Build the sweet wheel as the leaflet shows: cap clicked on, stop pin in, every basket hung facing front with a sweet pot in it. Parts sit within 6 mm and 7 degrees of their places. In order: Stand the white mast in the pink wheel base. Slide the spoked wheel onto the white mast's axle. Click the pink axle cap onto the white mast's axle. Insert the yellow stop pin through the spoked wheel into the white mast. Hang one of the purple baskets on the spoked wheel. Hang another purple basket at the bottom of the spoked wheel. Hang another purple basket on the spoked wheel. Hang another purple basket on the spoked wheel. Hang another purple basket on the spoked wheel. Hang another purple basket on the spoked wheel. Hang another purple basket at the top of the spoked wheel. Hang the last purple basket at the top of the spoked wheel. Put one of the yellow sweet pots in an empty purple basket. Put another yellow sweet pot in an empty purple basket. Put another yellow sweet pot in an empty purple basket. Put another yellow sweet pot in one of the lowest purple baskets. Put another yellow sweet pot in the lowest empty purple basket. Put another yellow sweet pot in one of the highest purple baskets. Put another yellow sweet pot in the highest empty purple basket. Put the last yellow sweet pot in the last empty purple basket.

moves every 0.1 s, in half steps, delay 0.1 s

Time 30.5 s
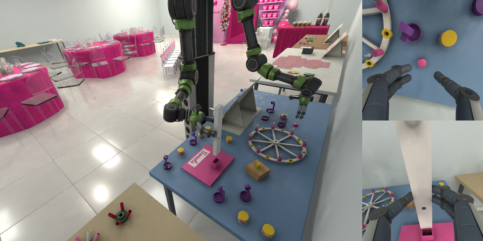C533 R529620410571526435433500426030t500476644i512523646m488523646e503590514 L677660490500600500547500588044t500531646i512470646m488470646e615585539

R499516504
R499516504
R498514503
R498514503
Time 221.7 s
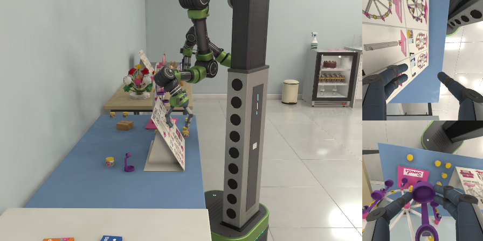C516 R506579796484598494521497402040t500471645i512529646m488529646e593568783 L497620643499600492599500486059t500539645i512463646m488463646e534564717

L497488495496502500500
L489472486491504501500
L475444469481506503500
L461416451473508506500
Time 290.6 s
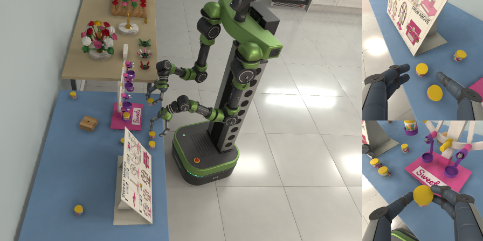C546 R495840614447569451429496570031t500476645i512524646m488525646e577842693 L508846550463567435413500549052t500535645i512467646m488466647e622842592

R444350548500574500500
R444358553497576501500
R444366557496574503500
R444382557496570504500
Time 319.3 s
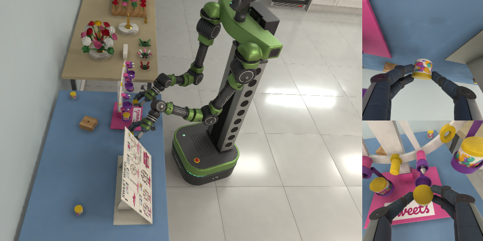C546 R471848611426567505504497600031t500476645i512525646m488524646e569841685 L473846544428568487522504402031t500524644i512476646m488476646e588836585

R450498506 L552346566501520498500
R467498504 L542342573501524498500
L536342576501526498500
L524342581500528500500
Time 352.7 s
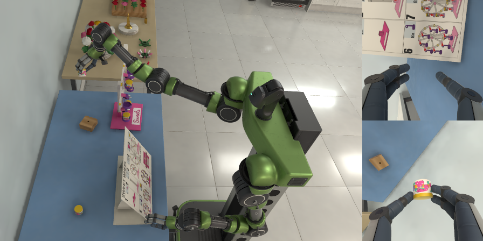C546 R408752562442575468462440430032t500475645i512524646m488524646e504743545 L507847408410540516542590508052t500535645i512466646m488466647e633836409

L388484446566460493500
L377486456570466492500
L370486466572472492500
L364486477572478488500
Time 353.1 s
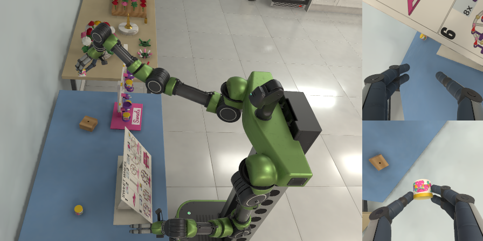C546 R407752562442575468462440430032t500475645i512524646m488524646e504743545 L489845400409540510540579546052t500535645i512466646m488466647e613841409

L360486488573482484500
L354488504569486481500
L350490519564490479500
L345490541556496476500
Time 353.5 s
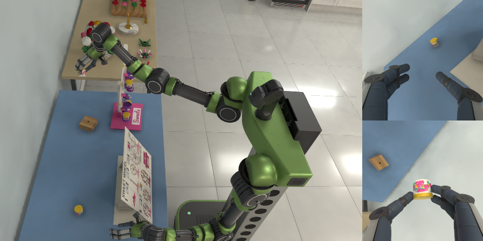C546 R407752562442575468462440430032t500475645i512524646m488524646e504743545 L468844398411543517540552575052t500535645i512466646m488466647e590842402

L342492563548500472500
L346494587543504466500
L358500605538506459500
L382506609531504454500
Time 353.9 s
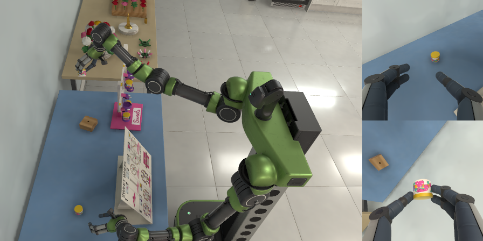C546 R407752562442575468462440430032t500475645i512524646m488524646e504743545 L444843408418550529545524586052t500535645i512466646m488466647e566835396

L407514600521502450500
L437520576512500459500
L463522549506500473500
L483518524
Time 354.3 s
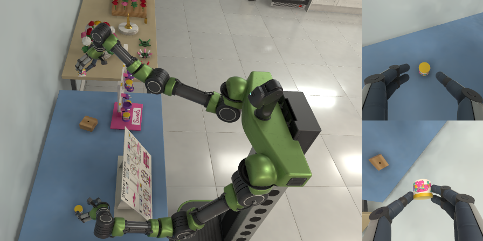C546 R407752562442575468462440430032t500475645i512524646m488524646e504744545 L429846422432564536549503587052t500535645i512466646m488466647e545824397

L493510509501500494500
hold
hold
L502498500
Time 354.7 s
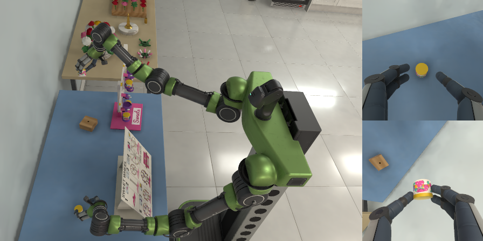C546 R407752562442575468462440430032t500475645i512524646m488524646e504744545 L427848424435567537549500587052t500535645i512466646m488466647e541821398

hold
L502500500
L498506502
L491518505
L482536510
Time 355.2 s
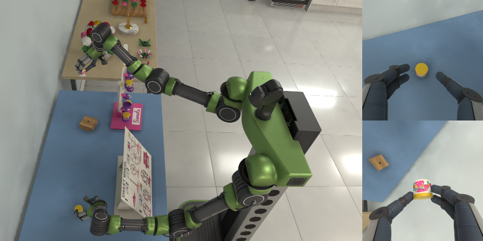C546 R407752562442575468462440430032t500475645i512524646m488524646e504744545 L427849425435567537549500587052t500535645i512466646m488466647e541821398

L474552514498500500500
L474554514
L476550513
L482540512
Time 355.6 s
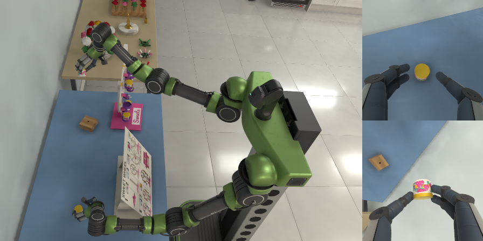C546 R407752562442575468462440430032t500475645i512524646m488524646e504744545 L423856427435567536549500587052t500535645i512466646m488466647e538819399

L486534510
L489526509
L491522505
L494514503
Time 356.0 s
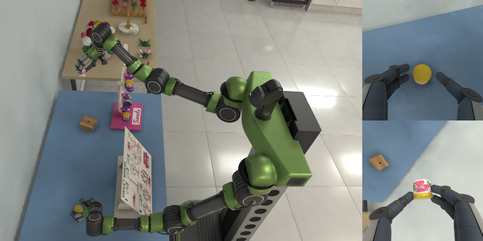C546 R407752562442575468462440430032t500475645i512524646m488524646e504744545 L421861429435567536549500587052t500535645i512466646m488466647e534816400

hold
L500500500
Lt500496500i500504500m500505499
Lt500488500i500511500m500512499
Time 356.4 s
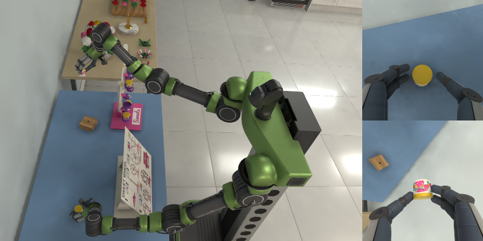C546 R407752562442575468462440430032t500475645i512524646m488524646e504744545 L420863429435567536549500587052t500535645i512466646m488466647e533814400

Lt500494499i500504499m500505499
Lt500498500i500502500m500502500
Lt500499500i500501500m500501500
Lt500489498i500508499m500508499
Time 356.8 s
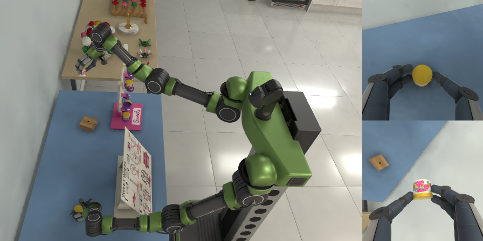C546 R407752562442575468462440430032t500475645i512524646m488524646e504744545 L420863429435567536549501587039t500528645i512472646m488473646e533814400

Lt500480494i500515496m500515496
Lt500501500i500501500m500500501
Lt500494499i500506499m500506499
Lt500486496i500511497m500513497
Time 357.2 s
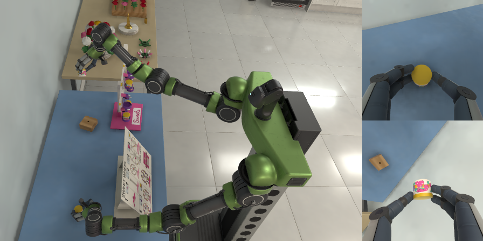C546 R407752562442575468462440430032t500475645i512524646m488524646e504744545 L420863429435567536549501587034t500525645i512475646m488474647e533814400

Lt500482493i500514496m500515495
Lt500483494
Lt500486496i500513497m500514496
Lt500487496i500512497
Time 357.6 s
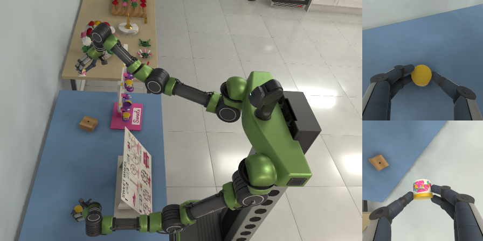C546 R407752562442575468462440430032t500475645i512524646m488524646e504744545 L420863429435567536549501587031t500523644i512475646m488475646e533814400

Lm500513496
Lt500488496i500511497m500512497
hold
L502496498t500488497
L502486498t500489497i500510497
L504470499
L506438499498504500500m500511497
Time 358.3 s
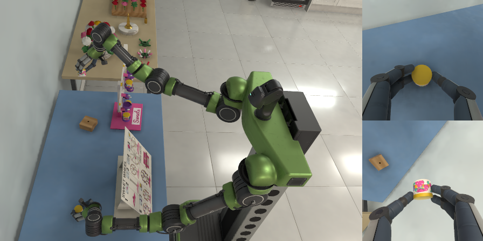C546 R407752562442575468462440430032t500475645i512524646m488524646e504744545 L420862429435567536549501587031t500524645i512476646m488475646e533815400

L512408500494510501500
L518374501494512501500
L524350503496512501500
L527336512498506500500
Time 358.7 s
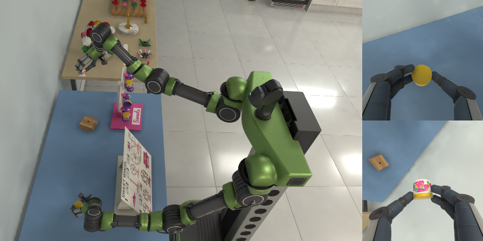C546 R407752562442575468462440430032t500475645i512524646m488524646e504744545 L421849429437568537553503585031t500524645i512476646m488475646e534815400

L527332522498500498500
Rt500511496m500492498 L524338542496488497500
L517352563494476497500
L510376590494462499500
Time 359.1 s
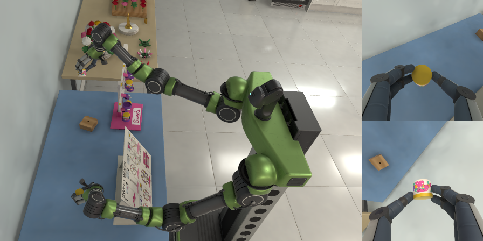C546 R407752562442575468462440430032t500476645i512524646m488524646e504744545 L425824433437569535552504585031t500524645i512476646m488475646e533814401

Rt500512497i500491498m500490498 L503398611496450499500
Rt500512496i500490497m500489497 L496422631498440500500
Rt500513496m500488497 L490438644500434502500
L489450652499430504500
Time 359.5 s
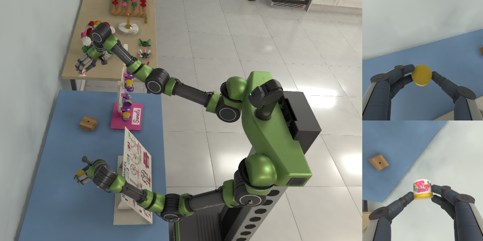C546 R407752562442575468462440430031t500476644i512524646m488524647e504744545 L424809449431571516528506596031t500524645i512476646m488475646e532813412

Rt500512497 L490458654501430506500
Ri500490498 L494466647501436508500
L498470631499444508500
L500478601497458508500
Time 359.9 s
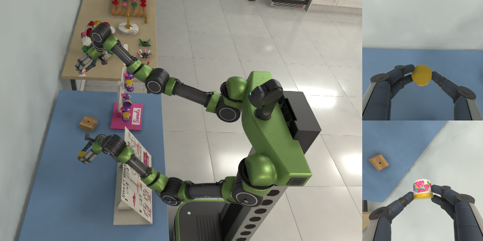C546 R407752562442575468462440430031t500476645i512524646m488524647e504744545 L422803471429570490493506600031t500524645i512476646m488475646e532809430

Rt500511496m500490497 L502484571497472508500
Rt500511497i500491498 L503490539
L501496518499492504500
Rt500510497 L501496504
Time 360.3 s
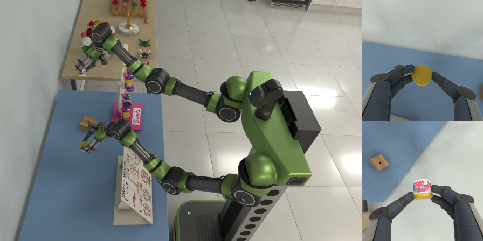C546 R407752562442575468462440430031t500476645i512524647m488524647e504744545 L422801482429567478477507597031t500524645i512476646m488475646e532803441

hold
Ri500492498m500491498
hold
B500500499
B496500490
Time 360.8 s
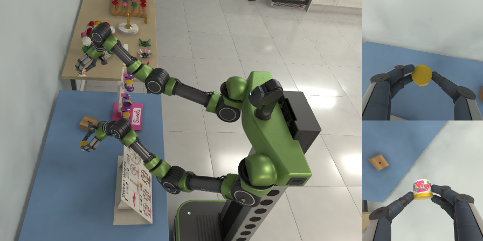C546 R407752562442575468462440430032t500476645i512524647m488524647e504744545 L422801483429567477476507597031t500524645i512476646m488475646e533803442

B491499474
L506496501 B484499456
B479499443
B476499435
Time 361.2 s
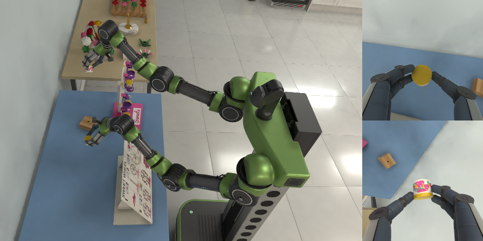C546 R417752576441575472457441432032t500476645i512524647m488524647e513744553 L426801496428567483483507598031t500524645i512476646m488475646e535803448

B477498435
B479499442
B484499454
B490500471
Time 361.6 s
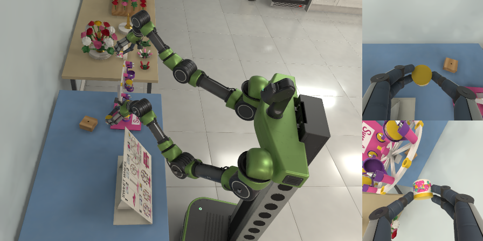C546 R453752612436575483446440441032t500476645i512524647m488524647e541744570 L447800531426567495501507600031t500524645i512476646m488475646e543803464

hold
hold
Rt500509498
hold
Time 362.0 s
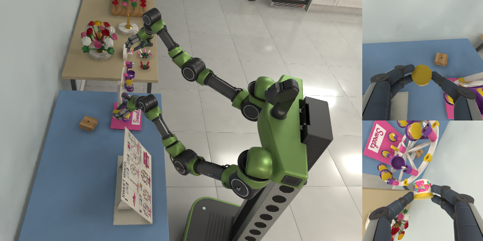C546 R462752619435575486443440444032t500476645i512524647m488524647e549743574 L452801540426567499506507600031t500524645i512476646m488475646e546803467

hold
hold
hold
hold
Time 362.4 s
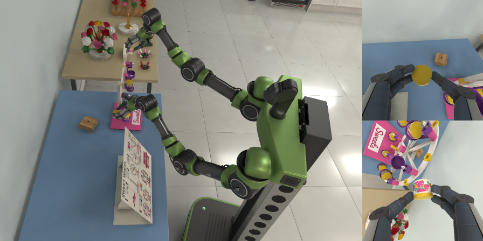C546 R462752620435575486443440444032t500475645i512524647m488524647e549744574 L452801540426567499506507600031t500524645i512476646m488475646e546803468

R502498500508492501500m500492498
R505498503519482503500t500509498i500493498
R508500509533470505500
R510502511545460505500
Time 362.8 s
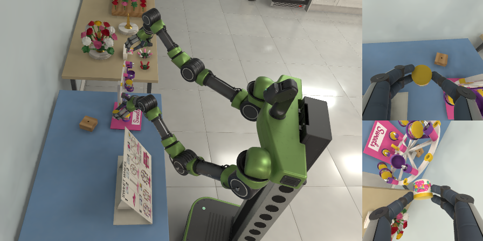C546 R462752620436575486445442440032t500475645i512524647m488524647e549745574 L452801540426567499506507600031t500524645i512476646m488475646e546803467

R510502513553454504500
R512502512559452505500
R516504512561454504500
R524510510564458506500
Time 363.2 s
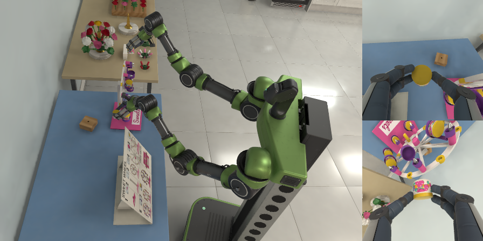C546 R463752622436577491462459417032t500475645i512524647m488524647e548755573 L452801540426567499506507600031t500524645i512476646m488475646e546803467

R541524505562466510500
R562542498557474513500t500508498m500493498
R585570484540482512500
R596592468524484508500
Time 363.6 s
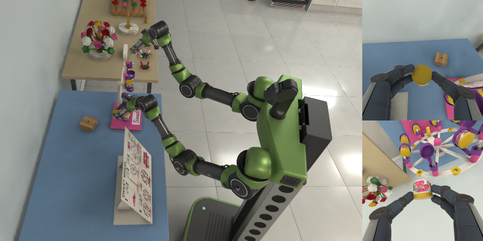C546 R468756624434575503481487403032t500475645i512524647m488524647e551774571 L452801540426567499506507600031t500524645i512476646m488475646e546803467

R579606453511482504500
R550610443502476502500
R509596444499476504500
R476576451497480509500 L502498498
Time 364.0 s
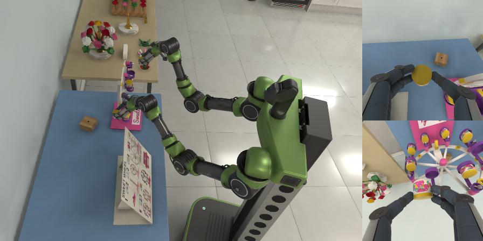C546 R480770619431572504491497400032t500475645i512524647m488524647e561797567 L452801540426567499506507600031t500524645i512476646m488475646e546803467

R452546467498488511500
R436522480
R436508490
R442500495
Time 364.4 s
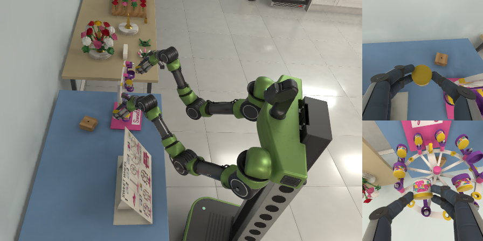C546 R474780613428569498500496400032t500475645i512524647m488524647e563804563 L452801540426567499506507600031t500524645i512476646m488475646e546803468

R463498496
hold
R493496497
hold
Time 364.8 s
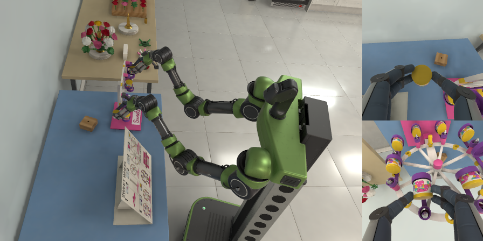C546 R467781613427569497500496400032t500475645i512524647m488524647e560801562 L452801540426567499506507600031t500524645i512476646m488475646e546803468

hold
hold
Lt500490498i500509498
hold
R503498495
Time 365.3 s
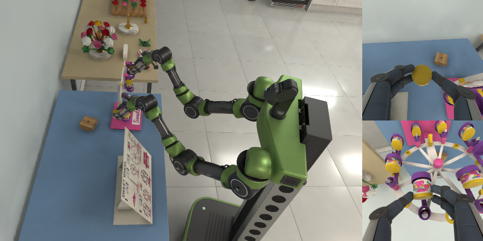C546 R466781613427568497500496400032t500475645i512524647m488524647e560801562 L452801540426567499506507600031t500524645i512476646m488475646e546803468

Lt500489497i500508498
Lt500490497m500510497
Li500507498
Lt500491497m500509497
R502496498
hold
